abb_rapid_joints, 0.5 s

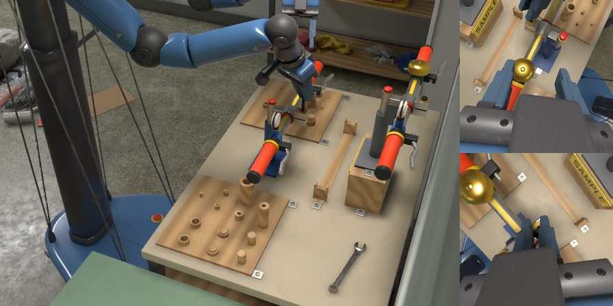R joints -14 38 71 17 -91 -44, 675 2 243, 20 36 -91, 88 -48 1, 12. L joints 4 28 96 39 -108 -58, 610 120 307, 20 -59 -78, -95 -32 0, 58. Torso joints 836. Base. Camera 1016 -1218 1088, -32 70 -64, 91 40 -1
T_ROB_R: MoveAbsJ [-14.1,38.2,70.6,17.1,-91.3,-44.1], vmax, fine, tool0;
T_ROB_R: g_MoveTo 11.7;
T_ROB_L: MoveAbsJ [4.1,27.8,95.7,39.1,-107.8,-58.0], vmax, fine, tool0;
T_ROB_L: g_MoveTo 58.0;
Set_torso [835.9];
Set_base [0.0,0.0,0.0];

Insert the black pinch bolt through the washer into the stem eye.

T_ROB_R: MoveAbsJ [-14.1,37.7,70.1,17.1,-90.4,-44.4], vmax, fine, tool0;
T_ROB_R: g_MoveTo 0.0;
T_ROB_L: MoveAbsJ [4.1,27.8,95.8,39.1,-107.8,-58.0], vmax, fine, tool0;
